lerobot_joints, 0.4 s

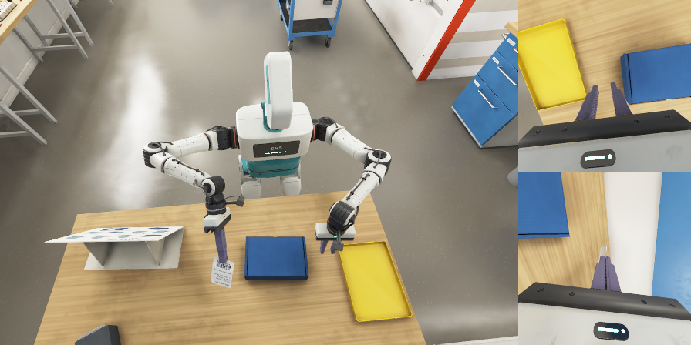R joints 128 54 -107 110 75 -68 -16, 593 -246 1068, 76 2 -65, 63 -25 73, 0. L joints 108 27 -93 75 98 -92 42, 574 148 961, 17 -2 -99, -11 -99 0, 30. Torso joints 250. Base. Camera 830 -122 1960, -54 3 -84, 10 99 -2
{"right_j1.pos": 128.3, "right_j2.pos": 54.0, "right_j3.pos": -106.5, "right_j4.pos": 109.9, "right_j5.pos": 74.9, "right_j6.pos": -67.8, "right_j7.pos": -15.7, "right_grip.pos": 0, "left_j1.pos": 108.0, "left_j2.pos": 26.7, "left_j3.pos": -92.6, "left_j4.pos": 74.8, "left_j5.pos": 97.6, "left_j6.pos": -92.2, "left_j7.pos": 42.2, "left_grip.pos": 23, "t1.pos": 250.1, "forward.pos": 0.0, "left.pos": 0.0, "turn_left.pos": 0.0}

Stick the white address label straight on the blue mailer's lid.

{"right_j1.pos": 125.9, "right_j2.pos": 47.8, "right_j3.pos": -107.7, "right_j4.pos": 119.3, "right_j5.pos": 69.5, "right_j6.pos": -64.2, "right_j7.pos": -4.9, "right_grip.pos": 0, "left_j1.pos": 108.0, "left_j2.pos": 26.8, "left_j3.pos": -92.7, "left_j4.pos": 75.1, "left_j5.pos": 97.5, "left_j6.pos": -92.1, "left_j7.pos": 42.3, "left_grip.pos": 23, "t1.pos": 250.8, "forward.pos": 0.1, "left.pos": 0.0, "turn_left.pos": 0.0}
